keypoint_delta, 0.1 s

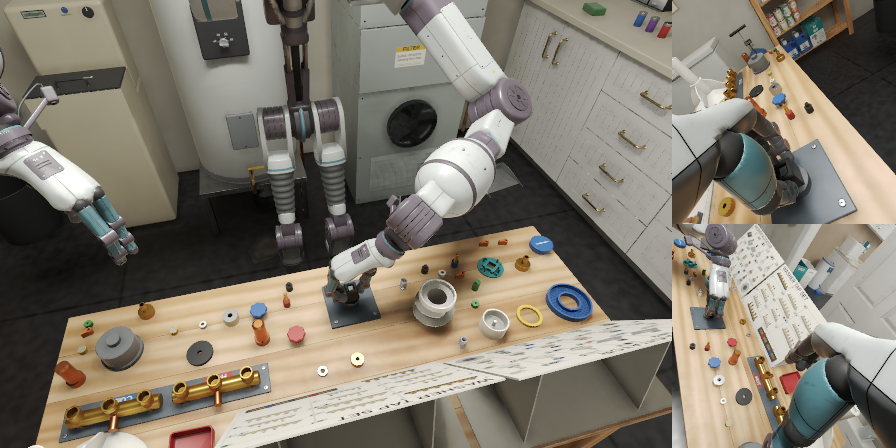R -416 492 469, -2 100 1, 83 2 -55, 119, tips 21 -14 152, 30 130 154, 6 130 155. L 23 773 539, -1 100 3, 97 0 26, 23, tips 22 -36 153, 33 -79 155, 9 -80 154. Camera 835, -1 72 70, 100 2 0

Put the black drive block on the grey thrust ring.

R490500495502499508492501494t500500500i500500500m500500500 L500500500486501496514501504t502484496i499510497m499507497
